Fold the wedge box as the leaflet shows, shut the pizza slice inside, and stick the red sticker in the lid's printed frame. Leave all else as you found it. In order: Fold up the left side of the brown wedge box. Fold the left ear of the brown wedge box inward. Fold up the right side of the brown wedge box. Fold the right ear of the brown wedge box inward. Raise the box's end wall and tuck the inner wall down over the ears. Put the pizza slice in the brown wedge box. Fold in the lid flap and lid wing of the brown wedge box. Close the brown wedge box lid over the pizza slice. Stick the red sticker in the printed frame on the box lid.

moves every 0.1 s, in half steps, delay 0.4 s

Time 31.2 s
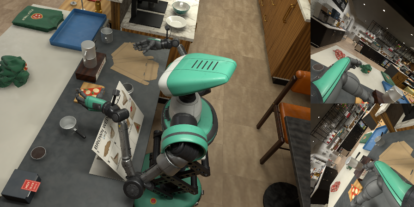C550 R499736554420520443448526582096t515488623i521606624m504606625r487607622l472604602e600775518 L446721451471527592596512527096t515512623i521394624m504394625r487393622l472396602e506774359

hold
R500492500 L500492500e508506518
R503478500e484496500 L503476500e523510547
R503460500e473488500 L504458501e536500569
R502450501e472478502 L503448500e539486571
R500450500e479468503 L500450500e538476566
R498458499e481470497 L499462502e539476558
R498474499e481482494 L497478500e537488554
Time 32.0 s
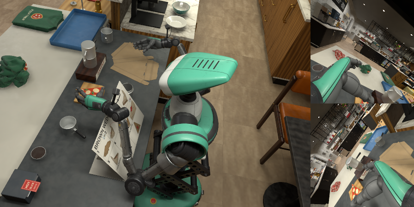C550 R499731554420520443449526582096t515488623i521606624m504606625r487607622l472604602e598774519 L446717451471527592596512526096t515512623i521394624m504394625r487393622l472396602e509775367

R497492500e486496495 Le528500544
hold
L499500502
hold
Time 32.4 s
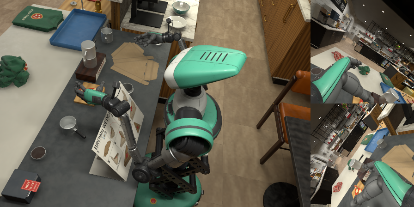C550 R499723554420520443448526582096t515488623i521606624m504606625r487607622l472604602e594768518 L446708451471527592596513526096t515512623i521394624m504394625r487393622l472396602e517770379

hold
hold
B499499500
B498496500
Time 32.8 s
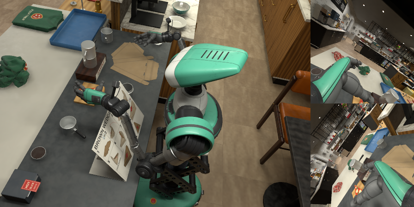C550 R498723554420520443448526582096t515488623i521606624m504606625r487607622l472604602e593768518 L445709451471527592596512527096t515512623i521394624m504394625r487393622l472396602e518771382

B496493500
B493489499
B491486499
B489483499
B488481499
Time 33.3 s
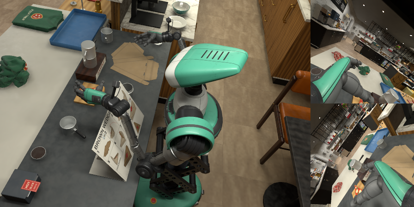C550 R499723555420521443449526582096t515488623i521606624m504606625r487607622l472604602e593768520 L446709452471527592596512527096t515512623i521394624m504394625r487393622l472396602e519771383

B485477499
B484474499
B482471498
B481469498
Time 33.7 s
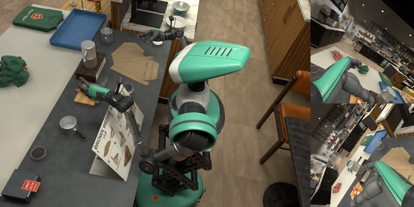C550 R504723561420520443449526582096t515488623i521606624m504606625r487607622l472604602e598768526 L451708459471527592596512526096t515512623i521394624m504394625r487393622l472396602e524771389

B479467498
B478465498
B476463498
B475460498
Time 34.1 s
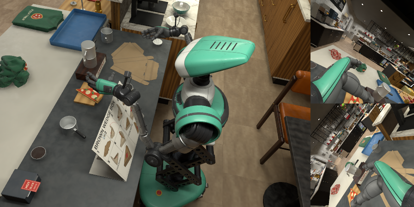C550 R512723572420520444449526582096t515488623i521606624m504606625r487607622l472604602e606768536 L458708470472527592596512526096t515512623i521394624m504394625r487393622l472396602e531771400

B474459498
B474457497
B473457497
B472456497
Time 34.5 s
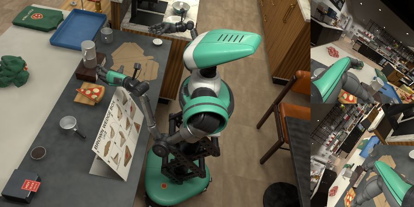C550 R523723587420520444450526582096t515488623i521606624m504606625r487607622l472604602e617768550 L469709485472527592596512525096t515512623i521394624m504394625r487393622l472396602e541771415

B471455498
R501498498 B471454498
B471454497
B472455497
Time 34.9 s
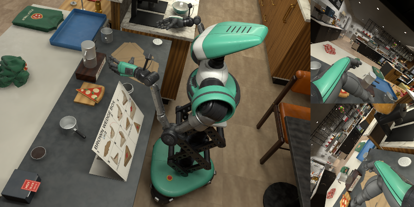C550 R536723604419520445450526583096t515488623i521606624m504606625r487607622l472604602e629768566 L481709502473527592596512525096t515512623i521394624m504394625r487393622l472396602e552771432

B472455497
B472455498
B472456498
B473457498
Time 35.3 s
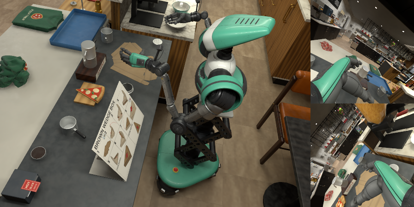C550 R550723622419520445451526583096t515488623i521606624m504606625r487607622l472604602e643768584 L494708521473527592596513524096t515512623i521394624m504394625r487393622l472396602e565771449

B474458497
B474459497
B476461498
B477463498
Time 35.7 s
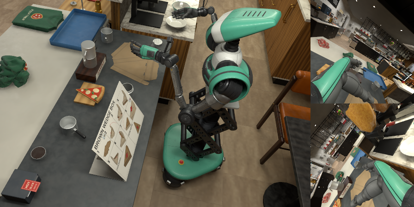C550 R563723639418520446451526583096t515488623i521606624m504606625r487607622l472604602e656768600 L507708538474527593596512523096t515512623i521394624m504394625r487393622l472396602e577771466

B478466498
B479468498
B481470499
B483472499
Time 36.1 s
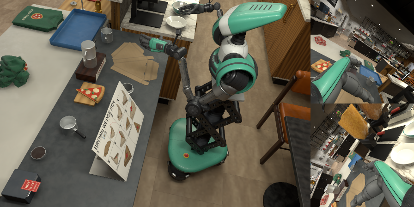C550 R575723654418520446452526584096t515488623i521606624m504606625r487607622l472604602e667768615 L518708554475527593597513523096t515512623i521394624m504394625r487393622l472396602e588771482

B485475498
B487478498
B488481499
B490485500
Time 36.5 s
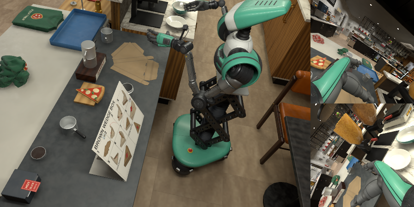C550 R584723666418520447452526584096t515488623i521606624m504606625r487607622l472604602e677768626 L527708566475527593597513522096t515512623i521394624m504394625r487393622l472396602e596771493

B492488499
B494491499
B496494500
B498497500
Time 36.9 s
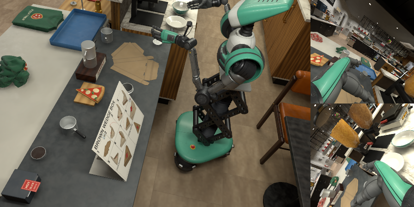C550 R590723674418520447452526584096t515488623i521606624m504606625r487607622l472604602e683768634 L533708574475527593597512522096t515512623i521394624m504394625r487393622l472396602e602771501

hold
hold
hold
hold
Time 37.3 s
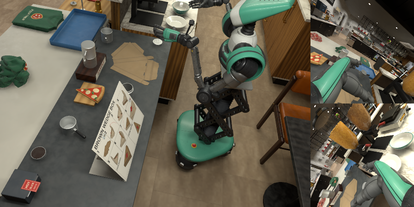C550 R593723676418520447453526584096t515488623i521606624m504606625r487607622l472604602e685768636 L535708576475527593597513522096t515512623i521394624m504394625r487393622l472396602e604771503

hold
R476514479511490502500t500505501i500495501m500495500r500495500l500497502 L507516480492508509500t500495501i500505501m500505500r500505500l500503502e498500439
R449526455523478504500t500510501i500490501m500489500r500489500l500492504 L514534459481516518500t500490501i500510501m500511500r500511500l500508504e504498392
R434534439530472505500t500511501i500488501m500488500r500488500l500491504 L515546444475520523500t500489501i500512501m500512500r500512500l500509505e518498377
R434532439530472505500t500513500i500488500m500488500r500488500l501492504 L516544442477522523500t500487500i500512500m500512500r500512500l500508504e528494392
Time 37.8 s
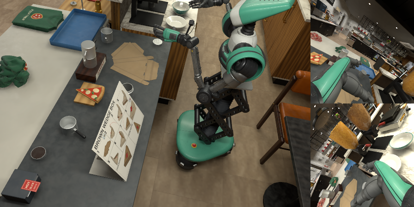C550 R593723676418520447453526584096t515488623i521606624m504606625r487607622l472604602e685768636 L535708576475527593597512522096t515512623i521394624m504394625r487393622l472396602e604771504

R435536443530472505500t500512500i500489500m500488500r500488500l501494503 L518544446477522523500t500488500i500511500m500512500r500512500l501507503
R436536446529472507500t500512500i500489500m500488500r500488500l500491503 L519542451475520523500t500488500i500511500m500512500r500512500l501509502
R436534446529472507500t500514500i500488500m500488500r500488500l500491502 L518542452475520523500t500487500i500511500m500512500r500512500l500511502
R435534443530472505500t500512500i500488500m500488500r500488500l500489501 L518544449476520521500t500488500i500512500m500512500r500512500l500512500
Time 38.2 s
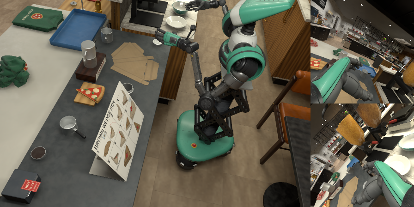C550 R583728667425527439440512579081t515498624i521594626m504595625r488595622l472596606e682771634 L537715569481536591596526510081t515502624i521406626m504405625r488404622l472404606e607771482

R435534440530472505500t500510500i500488500m500488500r500488500l500494499 L518544446477522523500t500490500i500512500m500512500r500512500l500512500e543468418
R435534440532472506500t500509500i500488500m500488500r500488500 L519544448477522523500t500492500i500505500m500505500r500505500l500510500e544468429
R434534442532472506500t500509500i500487500m500488500r500488500l499494499 L518544449477522523500t500498500i500505500m500505500r500505500l500505500e542464434
R435534443530472505500t500510500i500487500m500488500r500488500l499490500 L518542452475520523500t500497500i500502500l500503500e541458438
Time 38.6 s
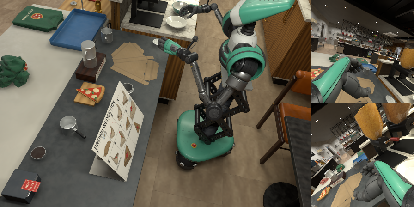C550 R571736656436536432426494567051t515514624i521580626m504581625r488581622l473584611e677772637 L541725558487549586591541491052t515487624i521420626m504419625r488419622l473416609e614767463

R435534443530472505500t500510500i500494500m500492500r500494500l500489500 L518542452475520523500t500498499i500504499e539458444
R435534440530472505500t500510500i500495500m500494500r500494500l500489500 L518544452476522521500t501488498i500507499m500504499e540464455
R435534440530472505500t500503499i500496499m500498499l500490500 L519546451476522521500t500498500i500501500m500501500e539474465
R435532440529472507500t501512496i500490497m500495498 L518544449476522524500t500501501i500498501m500499500
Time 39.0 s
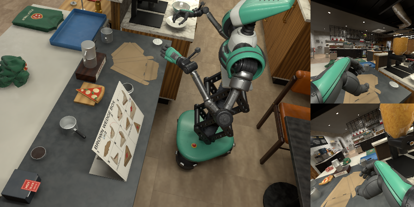C550 R559743643448549429415478547025t515525624i521565626m504566626r488566622l472576609e671771642 L545734548490561579581551471035t515478624i521429626m504428625r488428622l473427609e623760450

R434534442530474508500t500501500i500499500m500499500 L519546451476522524500t499505501
R434534442530474508500t501509498i500496499m500497500 L519546451475522523500i500498500m500499500
R435532440532472506500t501515494i499494497m500496498 L519548451477520523500
R435534440530472505500t500498501i500502500m500501500 L521552449479520524500
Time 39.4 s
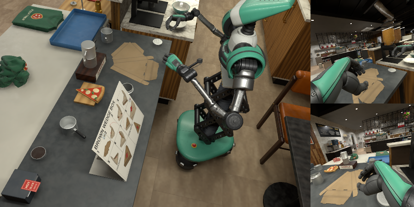C550 R546750631460561431409468524008t515534624i521557625m504558625r488559622l472562610e660770649 L549743537490572569567556451025t516472624i521433625m504432625r488430622l473428609e631754442

R435534438530472505500i500504501 L524562449486520528500
R435534438529472507500 L524572449495518530500
R437532439530472508500t500496501i500502501m500501501 L521576458512512529500
R437532439530474508500 L519572469523508525500
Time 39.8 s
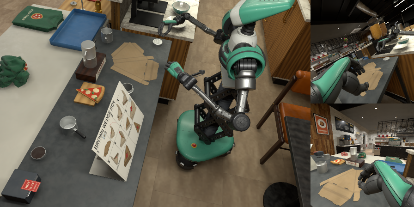C550 R534758619470573439408460498000t515544621i521553624m504554624r488558622l472560610e645767653 L553753527486580558550557434031t515476624i521430625m504430625r488430622l473428609e640754442

R435534438530474505500 L513566482531504519500
R435534438530472505500 L509560489534502516500
R435534438530472505500 L505558494534502516500
R435534438530472508500 L507558495534502519500
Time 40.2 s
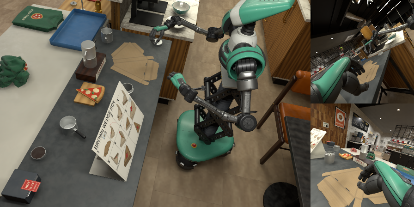C550 R522765607477583449413459472006t515537624i521557625m504558625r488558622l472560610e629764650 L557767518476576561530565431031t515476624i521430625m504430625r488430622l473428609e654763452

R435538438530472508500 L504560498532502521500
R435542440529474507500 L503562500531502522500
R439548449524478506500 L500564503526502525500e469524545
R442554463519482506500 L499564504523502528500e459522538
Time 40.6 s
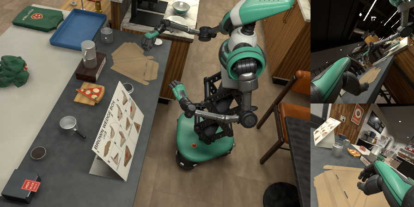C550 R509773595483591463422464448006t515536624i521557626m504558625r488558622l472560610e612759643 L559778516468556576520583447031t515476624i521430625m504430625r488430622l473428609e658772466

R452560479511490502500 L499564507522504530500e447520536
R460560494 L498560509522504530500e440518532
R477538501502500501500 L498538506513502519500e457508518
R490516502 L500516503505500507500
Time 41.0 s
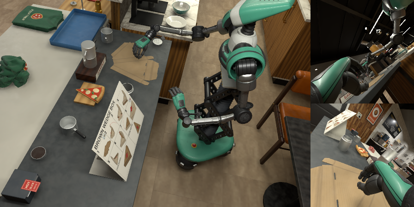C550 R497782585484596478434472430006t515536624i521557626m504558625r488558622l472560610e598752631 L559790517462533586504594466031t515476624i521430625m504430625r488430622l473428609e653777476

L502500501
hold
hold
R497512500
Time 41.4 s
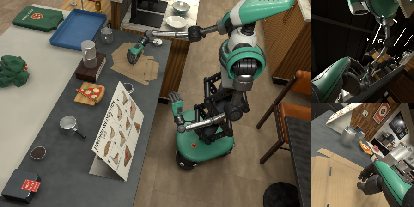C550 R490791583484597481437475427006t515536624i521557626m504558625r488558622l472560610e593749625 L558799518459516590487597478031t515476624i521430625m504430625r488430622l473428609e644779481

R496536499
R496544499500498500500
R498534499
R501526498
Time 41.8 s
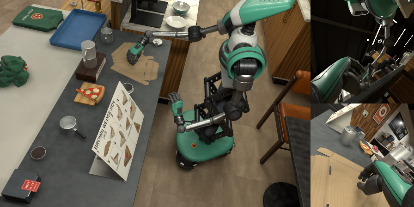C550 R490791583483597481437474427006t515536624i521557626m504558625r488558622l472560610e593749624 L558799518459516590488597478031t515476624i521430625m504430625r488430622l473428609e645779481

R501528498
R507530495t499495502
R519532490t499494503
R540534482500502497500t500492503
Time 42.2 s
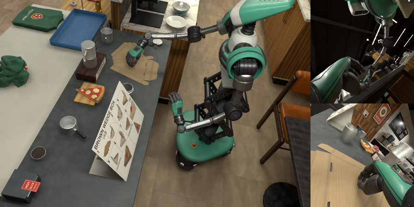C550 R489796583483596480438474426003t516539623i521557625m504557625r488558622l472560610e592748622 L559799518459516590488597477031t515476624i521430625m504430625r488430622l473428609e644779481

R559534472500502497500t503490504
R574534467500502497500t506486505
R582534468501502496500t508482506
R583534469500502494500t509479507
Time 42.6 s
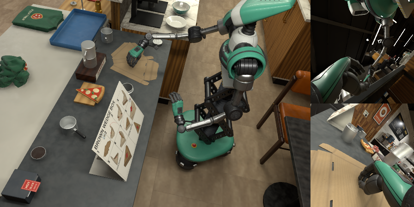C550 R491797583482596481438474427000t510544622i521557626m504557625r488558622l472560610e596752624 L559799519459516590488597477031t515476624i521430625m504430625r488430622l473428609e644779481

R583536469501502493500t510476507
R584538468501502493500t511474507
R587538467t513471507m500497499
R587540467502502491500t514469507
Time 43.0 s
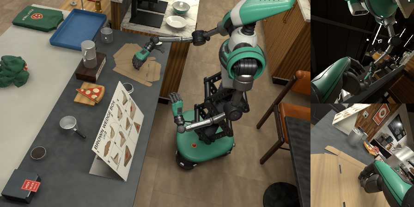C550 R504797577480596481436472428000t510548620i521557626m504559626r488558622l472560610e608762631 L559799518459516590488597477031t515476624i521430625m504430625r488430622l473428609e644779481

R586540469t515466506
R587540467502502491500t515464506m500498499
R587540467t516462506m500499500
R580540469502500491500t516460506
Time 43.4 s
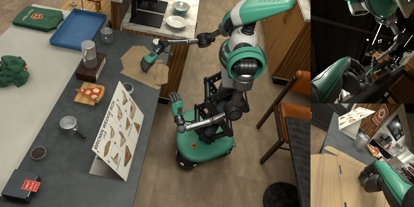C550 R518797571479596480435471430000t511548621i521557626m504559626r488558622l472560610e619768635 L559799518459516590488597477031t515476624i521430625m504430625r488430622l473428609e644779481

R565540475502500491500t515459506
R544540483t515457505
R521540494t514456505
R508542499t514456504
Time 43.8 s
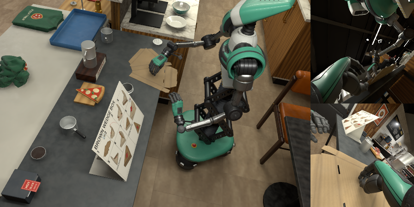C550 R533797566479596480434471431000t515546621i521558626m504557625r488558622l472560610e629772636 L559799518459516590488597477031t515476624i521430625m504430625r488430622l473428609e644779481

Rt512456504
hold
Rt508458504
Rt507458504
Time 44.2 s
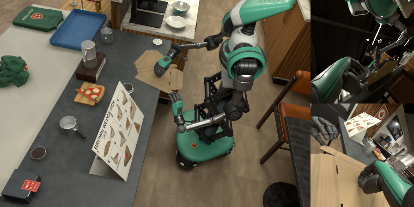C550 R538797564479596480433471432000t518543621i521558626m504557626r488558622l472560610e631773636 L559799518459516590488597477031t515476624i521430625m504430625r488430622l473428609e645779481

R514542499t506459505 L496500502
Rt505459505 L484500521
R514540499t504460505 L473500540
Rt503460505 L467500553e475502507
L465500555499500502500e476500500
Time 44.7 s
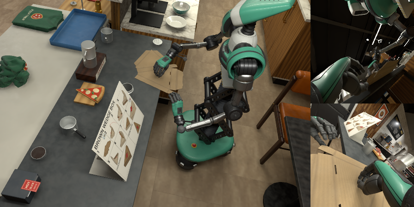C550 R537797564480596480433471432001t519542621i521558626m504557626r488558622l472560610e631773636 L559799518459516590488597477031t515476624i521430625m504430625r488430622l473428609e644779481

Rt503461505 L468494546492500503500
Rt502461505 L474484536485498508500
R511540502t502461505 L483474522475498513500
Rt501461505 L491472511470500516500
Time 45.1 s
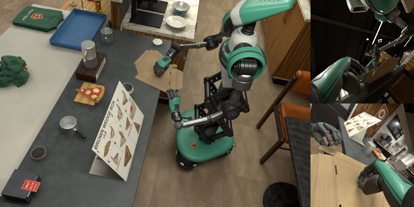C550 R538797563480596480433471432000t518542621i521558626m504557626r488558622l472560610e631773636 L553799528459516590487597477031t515476624i521430625m504430625r488430622l473428609e640780483

L496474507469500518500
Rt501462505 L498478509467500519500
Rt500462505 L495480514467500519500t497494499
R510540504 L491480519467500519500t495491499
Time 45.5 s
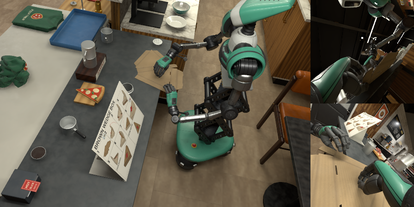C550 R538797563480596480433472431000t517542621i521558626m504557626r488558622l472560610e631773636 L549795533457526587480591463034t516479625i521430625m504430625r488430622l473428609e640779481

L481478528467500519500t493488498
L473478537469502518500t492485498e476492482
Rt501462505 L468478549477502514500t491483498e467496492
L470480556486502509500t490480497e468500503
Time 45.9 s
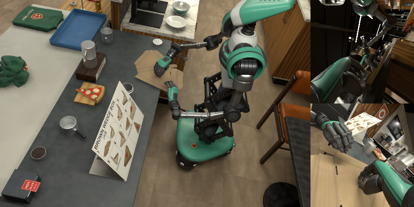C550 R538797563480596480433472431000t516542621i521558626m504557626r488558622l472560610e631773636 L549793534453540579470577444040t520486625i521430625m504430625r488430622l473428609e642778476

L485486556t490478496
Rt502464504 L500494551503502500500t492475496
R509540502t503465504 L513502546t494474495
Rt504466504 L514508544504502498500t498474495
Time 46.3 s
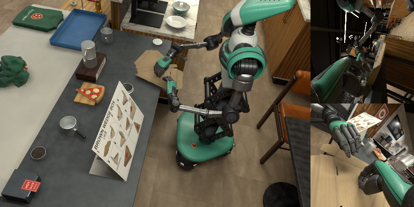C550 R538797563480596480433472431002t514540622i521558626m504557626r488558622l472560610e631773636 L544790541449548571464563431042t518487625i521430625m504430625r488430622l473428609e637777474

R509540502t506469504 L509506535t502475495
Rt507471504 L503502518t505477495
R506540502t508472504 L500496494t508480496
R506538502t508473504 L500492473t509484497
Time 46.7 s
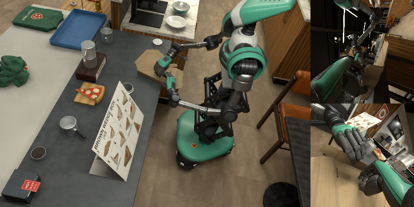C550 R538796563480596481433472431006t511536623i521558626m504557626r488558622l472560610e631773636 L545790548449548571464563431035t507480624i521430625m504430625r488430622l473428609e638778477

Rt508473504 L499494459t509489498
Rt507474504 L495500451t509495499
Rt507475504 L494504449t509501500
Rt508476504 L494504452501500498500t508505501
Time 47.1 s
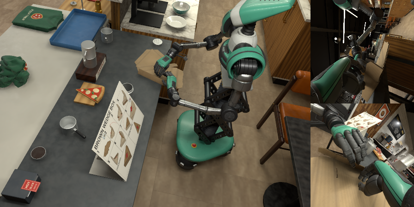C550 R538796564480596481433473431006t513536623i521558626m504557626r488558622l472560610e631773636 L545789547449547572463564432019t508464621i521430625m504430625r488430622l473428609e638778477

L495504469t506508502
Rt508477505 L496504486t503509503
Rt508478505 Lt497510503
Rt509478505 Lt495509502
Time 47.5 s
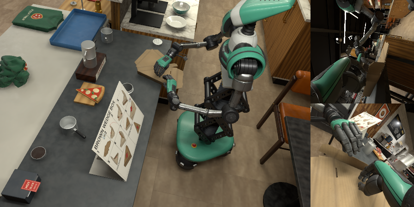C550 R538796564480596481433473431005t513537623i521558626m504557626r488558622l472560610e631773636 L545788538449547572463564432017t517462621i521430625m504430625r488430622l473428609e638777473

hold
R508538497t508477504
L496502499
Rt508477503 L493504499
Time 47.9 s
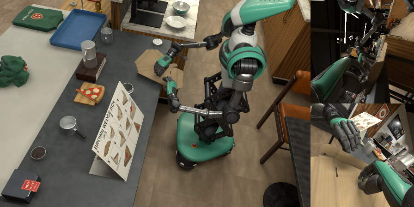C550 R538796564480596481433473431004t513538624i521558626m504557626r488558622l472560610e631773636 L545789536449547572463564433028t517473624i521430625m504430625r488430622l473428609e638777473

L493504499
hold
hold
hold
L521508494494498500500
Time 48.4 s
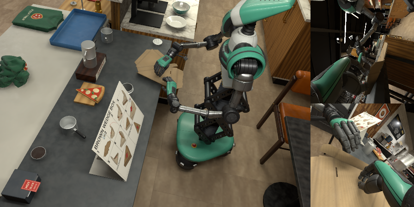C550 R538796564480596481433473431004t513539624i521558626m504557626r488558622l472560610e631773637 L544789536449547572464564433031t515476625i521430625m504430625r488430622l473428609e638777473

Rt508476504 L546514490489496498500
L562518488486496498500
L560516492486496498500
L554508508479494497500
